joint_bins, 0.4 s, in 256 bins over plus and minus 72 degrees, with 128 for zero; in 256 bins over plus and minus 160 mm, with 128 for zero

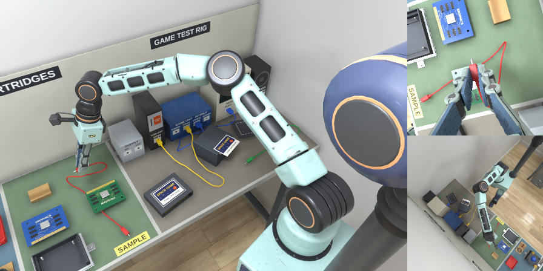R joints 13 64 63 70 -44 60 -35, 639 272 174, 7 33 -94, 97 -24 -1, 12. Torso joints 437. Base. Camera -37 451 965, 46 -50 -73, -71 -70 3

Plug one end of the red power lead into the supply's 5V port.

131 113 113 148 124 106 184 0 128 128 128 128
